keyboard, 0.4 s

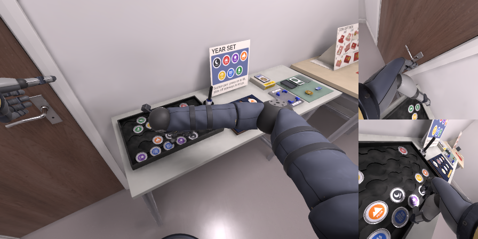R 6 510 390, 0 100 0, 68 0 74, 30, tips 16 15 107, 16 78 107, 7 44 74, -10 40 66, -21 39 59. L -364 212 317, 17 37 91, 91 -40 -1, 96, tips 15 12 123, 21 -106 124, 4 -106 125, -13 -107 122, -28 -104 102. Camera 1425, 0 72 70, 100 0 0

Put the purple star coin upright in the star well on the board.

R> d1 f26 s1
